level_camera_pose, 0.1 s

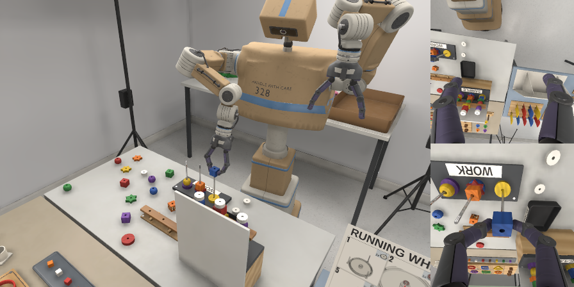R 8 667 964, -19 95 -25, 80 0 -60, 24, tips 0 -21 145, 0 20 146. L 369 346 827, -1 100 -2, 90 0 -44, 126, tips 0 75 146, 0 -74 147. Base. Camera 1630, 1 49 87, 100 -1 0
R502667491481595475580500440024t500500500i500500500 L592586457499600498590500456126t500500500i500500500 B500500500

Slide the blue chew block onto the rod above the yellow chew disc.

R502676491481595475580500440009t500514495i500480492
